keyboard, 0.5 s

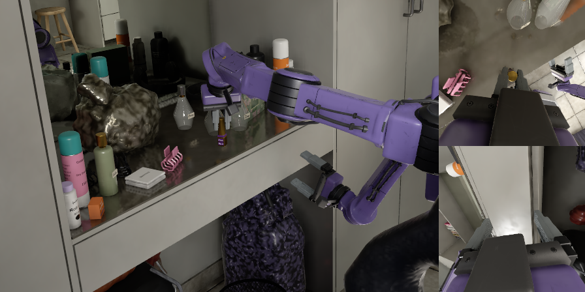R 187 774 1682, -69 -36 63, -26 93 24, 94. L -32 571 1558, -5 90 44, 99 0 12, 19. Camera 786, -2 38 93, 100 7 0

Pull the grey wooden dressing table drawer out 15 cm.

R> a23 r6 w21 L> x19
